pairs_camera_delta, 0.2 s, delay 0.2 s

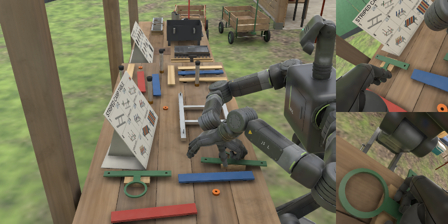R 272 201 1429, 1 87 50, 99 4 -10, 23, tips 17 20 106, 17 73 106, 6 43 75, -10 40 66, -21 39 60. L 141 156 1148, 1 86 51, 84 27 -47, 96, tips 15 12 123, 21 -106 124, 4 -106 125, -13 -107 122, -28 -104 102. Base. Camera 1717, -1 -86 -51

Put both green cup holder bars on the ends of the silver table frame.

R: position x=+0 y=+3 z=-2 rotation rx=+0.1 ry=+0.0 rz=+0.0 grip=+1 thumb thumb_x=-1 thumb_y=-1 thumb_z=+0 index index_x=-1 index_y=+0 index_z=+1 middle middle_x=+0 middle_y=+0 middle_z=+0 ring ring_x=+0 ring_y=+0 ring_z=+0 little little_x=+0 little_y=+0 little_z=+0 | L: position x=-1 y=+1 z=+0 rotation rx=-0.1 ry=+0.0 rz=+0.0 | base forward=+0 left=+0 turn_left=+0.0
